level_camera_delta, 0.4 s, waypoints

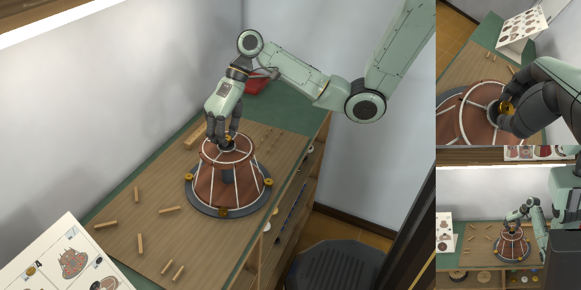R -4 573 732, -1 100 -2, -67 -2 -74, 21, tips 19 36 148, 31 76 149, 8 76 149, -13 51 67. Base. Camera 779, -3 63 77, 100 5 0

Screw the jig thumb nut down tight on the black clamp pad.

R500502500500571501485t502511498i499495499m500495498r500500500 B500500500
